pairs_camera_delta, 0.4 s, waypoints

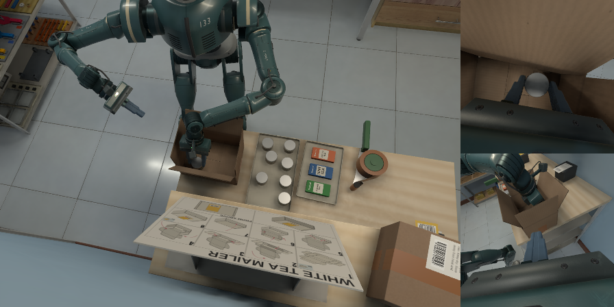R -333 -148 1135, 75 55 36, -47 83 -29, 0. L -133 33 1215, -2 67 74, -97 -19 14, 47. Base. Camera 1228, -7 -36 -93

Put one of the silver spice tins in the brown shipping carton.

R: position x=+0 y=+0 z=-1 rotation rx=-0.1 ry=-0.1 rz=+0.1 grip=+3 | L: position x=+2 y=+21 z=+46 rotation rx=+0.0 ry=+0.2 rz=+0.0 grip=-10 | base forward=+0 left=+0 turn_left=+0.0
